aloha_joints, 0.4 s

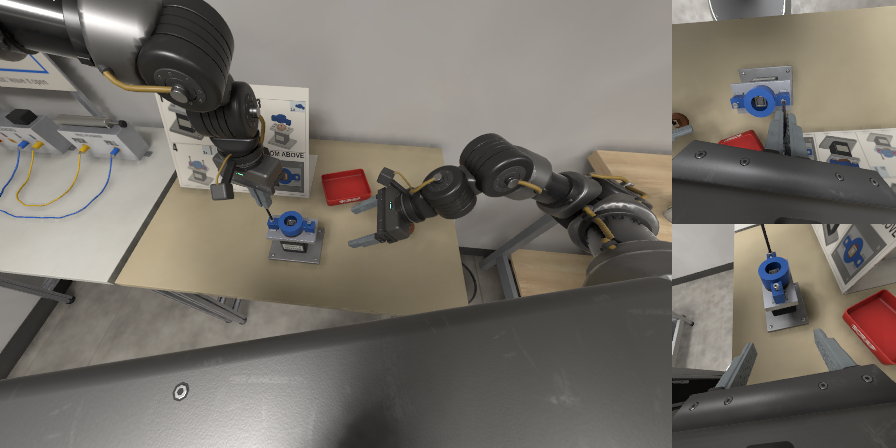R joints 50 46 -56 139 -63 -18 -93, 387 -96 992, 18 71 -68, 97 -25 0, 80. L joints 114 14 -109 117 -68 15 161, 439 97 1056, 0 0 -100, 52 85 0, 5. Torso joints 786. Base. Head -8 59. Camera 117 -10 1466, 51 -7 -86, -15 -99 0
[1.990, 0.245, -1.898, 2.049, -1.189, 0.266, 2.811, 0.04, 0.879, 0.807, -0.976, 2.423, -1.097, -0.322, -1.625, 0.73, 0.786, 0.000, 0.000, 0.000, -0.146, 1.030]

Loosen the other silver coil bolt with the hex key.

[2.032, 0.238, -1.925, 2.051, -1.155, 0.294, 2.215, 0.00, 0.877, 0.808, -0.976, 2.422, -1.096, -0.322, -1.628, 0.73, 0.786, 0.000, 0.000, 0.000, -0.146, 1.030]
